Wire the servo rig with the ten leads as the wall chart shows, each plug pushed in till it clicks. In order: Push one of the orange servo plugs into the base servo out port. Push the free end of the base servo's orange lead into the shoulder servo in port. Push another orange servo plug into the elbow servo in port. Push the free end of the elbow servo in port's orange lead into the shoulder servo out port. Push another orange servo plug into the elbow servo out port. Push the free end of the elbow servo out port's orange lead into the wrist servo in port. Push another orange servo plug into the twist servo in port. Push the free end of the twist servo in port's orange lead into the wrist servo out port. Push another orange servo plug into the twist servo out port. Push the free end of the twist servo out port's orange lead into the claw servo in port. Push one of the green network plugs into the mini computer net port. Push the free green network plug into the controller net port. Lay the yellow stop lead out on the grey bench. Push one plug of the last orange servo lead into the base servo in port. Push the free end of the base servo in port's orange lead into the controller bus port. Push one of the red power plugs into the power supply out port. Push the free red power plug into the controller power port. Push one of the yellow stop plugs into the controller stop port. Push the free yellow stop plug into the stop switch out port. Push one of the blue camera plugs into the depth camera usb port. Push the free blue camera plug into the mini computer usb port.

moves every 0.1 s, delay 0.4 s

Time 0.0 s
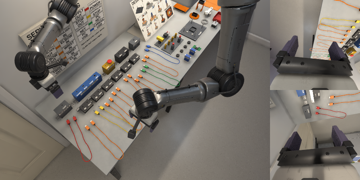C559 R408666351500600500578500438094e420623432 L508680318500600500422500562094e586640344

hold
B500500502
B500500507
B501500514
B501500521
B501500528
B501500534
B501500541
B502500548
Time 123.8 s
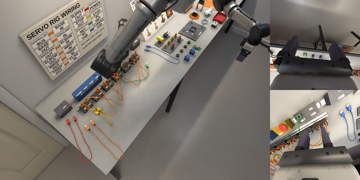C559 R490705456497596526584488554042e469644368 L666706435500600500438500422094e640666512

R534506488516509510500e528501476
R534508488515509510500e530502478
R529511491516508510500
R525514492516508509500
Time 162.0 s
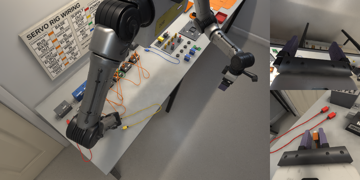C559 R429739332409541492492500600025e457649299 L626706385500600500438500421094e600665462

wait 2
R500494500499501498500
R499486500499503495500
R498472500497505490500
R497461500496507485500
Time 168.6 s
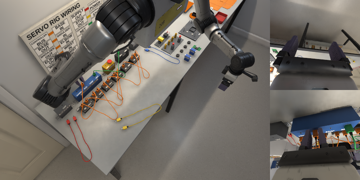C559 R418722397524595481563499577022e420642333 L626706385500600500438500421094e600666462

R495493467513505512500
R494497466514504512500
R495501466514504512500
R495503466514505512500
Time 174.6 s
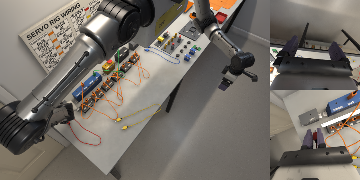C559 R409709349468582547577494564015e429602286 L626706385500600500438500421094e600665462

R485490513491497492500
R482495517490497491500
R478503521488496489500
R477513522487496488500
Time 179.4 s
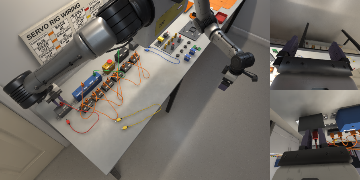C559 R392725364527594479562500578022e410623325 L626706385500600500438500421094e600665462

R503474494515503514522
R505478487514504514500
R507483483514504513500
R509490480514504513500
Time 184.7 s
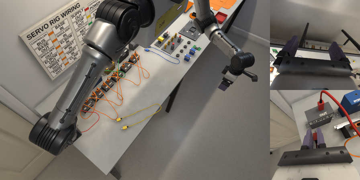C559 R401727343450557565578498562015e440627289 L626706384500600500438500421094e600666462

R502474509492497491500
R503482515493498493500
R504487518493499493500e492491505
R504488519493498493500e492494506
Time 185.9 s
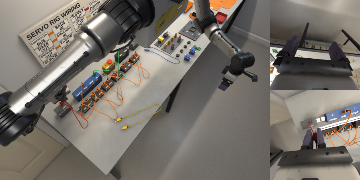C559 R404699362476592530570496571015e424598290 L626706385500600500438500421094e600665462

R506535523485497486500
R503532509487496488500
R501523502490497491500
R500512499494498494500
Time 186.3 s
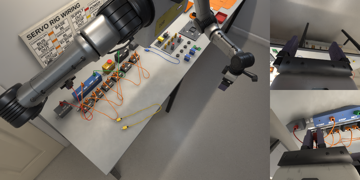C559 R410705382495599509565497576015e415613306 L626706385500600500438500421094e600665462

hold
R500501500500500500500
R500500500
hold
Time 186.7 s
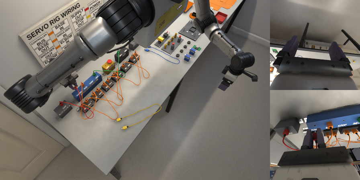C559 R411717386510599492562500578015e412624322 L626706385500600500438500421094e600665462

hold
hold
R499505500496500495500
R498510501491500489500
R497513502489500487500
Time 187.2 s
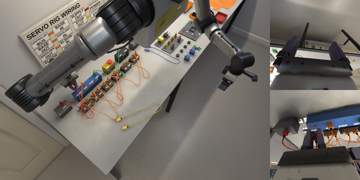C559 R411717386511599491562500579015e412625323 L626706385500600500438500421094e600665462

R498512502490500488500
R499509501494500492500
R500507501
R500506500
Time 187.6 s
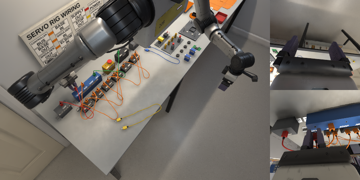C559 R410720386521596483562500579015e411627327 L626706385500600500438500421094e600665462

R500506499
R500506500
R500507500
R500508500
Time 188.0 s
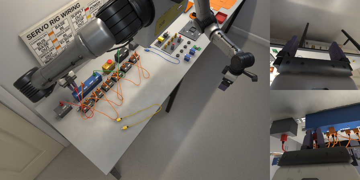C559 R410724386530592476562500579015e411631335 L626706385500600500438500421094e600665462

R501508499
R501507499
hold
hold
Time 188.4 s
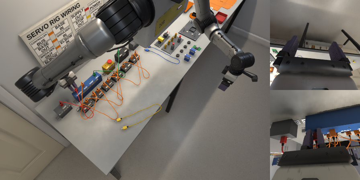C559 R410725386531592476562500579015e412632336 L626706384500600500438500421094e600665462

R501503499501500501515
R501501499501500501507
R501500499
hold
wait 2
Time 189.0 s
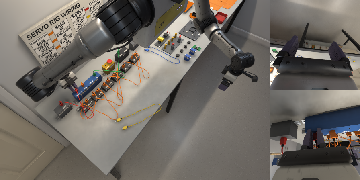C559 R410726386531592476562500579015e412632336 L626706385500600500438500421094e600665462

hold
hold
R499495500500498502500
R499489500500497505500e500495490
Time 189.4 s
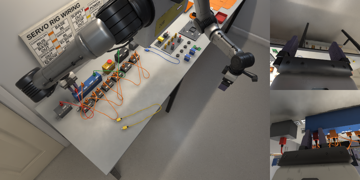C559 R410726386530592477562500579022e412632335 L626706385500600500438500421094e600665462

R498478499501494509500
R500470497501491513500
R503467490501489515500
R509470481501488516500
R515477472501488516500
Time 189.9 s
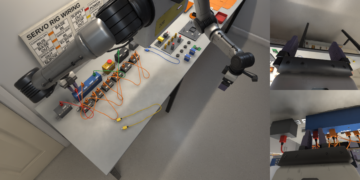C559 R410724386527593477560502580022e412631334 L626706385500600500438500421094e600665462

R519484467501489515522
R520489465501489515500
R521492464501489515500
R521494463502489515500
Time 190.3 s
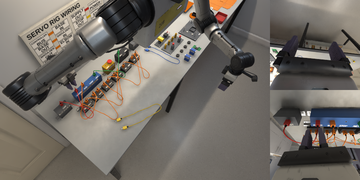C559 R411711382510598482546511588022e411622322 L626706385500600500438500421094e600665462

R521495463502489516500
R521496464501489516500
R522497464501489516500
R522498464501489515500e516498481
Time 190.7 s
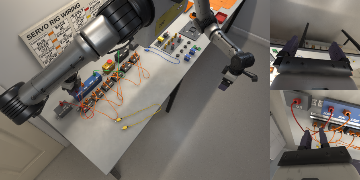C559 R419706368491598484528518594031e415616307 L626706385500600500438500421094e600665462

R522499464501489515500
R522500464501488516500
R522501464502488516500
R522502464501489516500
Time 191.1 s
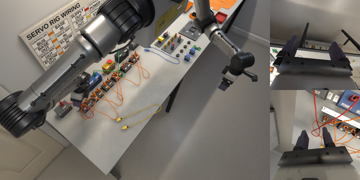C559 R428704353471594484508520598044e421612298 L626706385500600500438500421094e600665462

R522503464501489516500
R523505465501489516500
R522508466501489515500
R521511468501489515500
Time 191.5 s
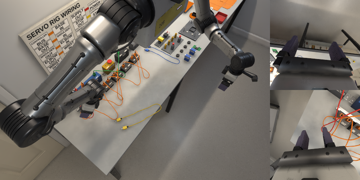C559 R437704338454586480488517598044e427612292 L626706385500600500438500421094e600666462

R518512473501489515500
R513512482501490513500
R507510491500492511500
R502505497500496506500
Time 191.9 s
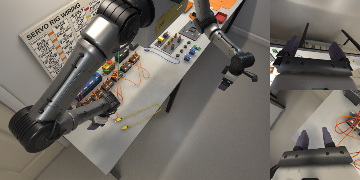C559 R446706323439575473469510595044e432618290 L626706385500600500438500421094e600666462

hold
hold
hold
B500502500
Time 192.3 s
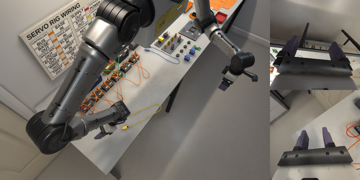C559 R451710314430563465455501589044e438627291 L626706385500600500438500421094e600666462

B500509500
B500523500
B500539500
R503502504 B500551501
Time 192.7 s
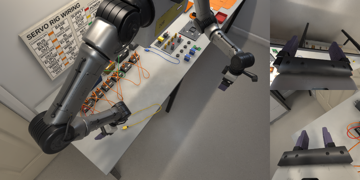C559 R451711314430562464455500589044e438627291 L626706384500600500438500421094e600666462

B500557501
B500556500
B500550500
B500538500
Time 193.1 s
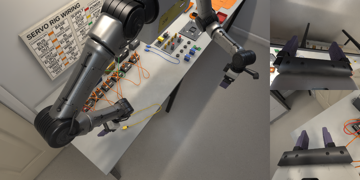C559 R456710320430562464455500589044e443627298 L631706390500600500438500421094e605666468

B500522500
hold
hold
hold
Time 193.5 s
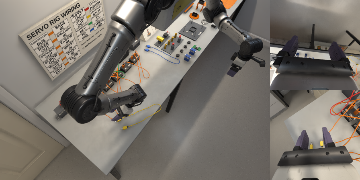C559 R471711339430562464454500589044e458627316 L646706410500600500438500421094e620665486

hold
hold
hold
hold
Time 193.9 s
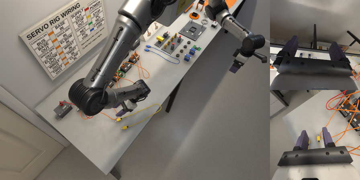C559 R474711343430562464454500589044e461627320 L649706414500600500438500421094e623666491

R501509500497500506481
R503519501494500512500
R505531503492500515500
R504537502492500514500
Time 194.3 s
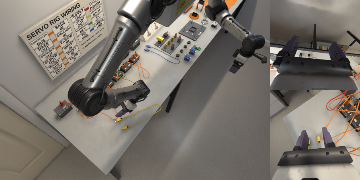C559 R474711343430562464454500589044e461627320 L649706414500600500438500421094e623666491

R502538501496500509500
R501536501
R500531500
R500526500
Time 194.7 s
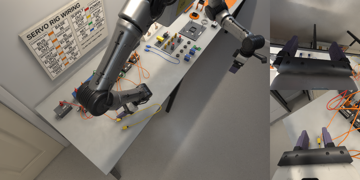C559 R475718343422549460455500589038e466638325 L649706414500600500438500421094e623666491

R500519500
R501512500
R501506500
hold
